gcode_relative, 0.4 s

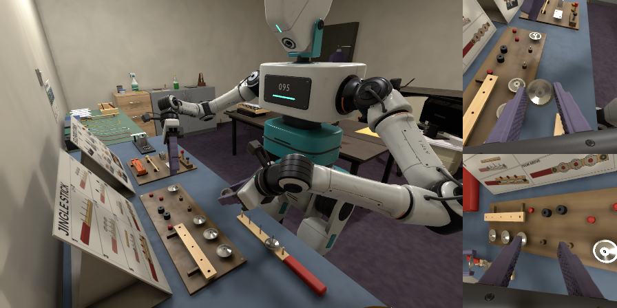R 499 -158 919, 22 60 -77, -9 -77 -63, 58. L 425 80 916, 9 -79 -60, -93 -28 22, 44. Base. Camera 716 539 1283, -50 -76 -40, -83 56 -1

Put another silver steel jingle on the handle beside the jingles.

T1 G91 G1 X-3.8 Y-26.1 Z-30.4 A-15.0 B-3.0 C4.8 S58.0
T2 G91 G1 X-29.2 Y34.5 Z-29.8 A16.0 B-1.0 C0.1 S33.8
